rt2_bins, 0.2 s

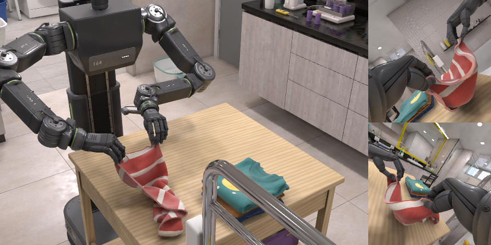R 612 -226 1006, 10 50 -86, 58 67 46, 0, tips 13 36 103, 18 47 106, 4 48 104, -10 43 103, -24 45 92. L 564 -79 976, 62 -24 -75, -73 16 -66, 0, tips 15 -37 102, 18 -48 105, 3 -48 105, -11 -43 102, -23 -46 92. Base. Camera 1674 -685 1776, -73 47 -50, 55 84 -1

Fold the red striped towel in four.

0 118 128 136 145 135 117 255 128 128 128 128 128 128 128 128 128 128 128 128 128 128 128 124 144 141 126 135 130 255 128 128 128 128 128 128 128 128 128 128 128 128 128 128 128 128 128 128
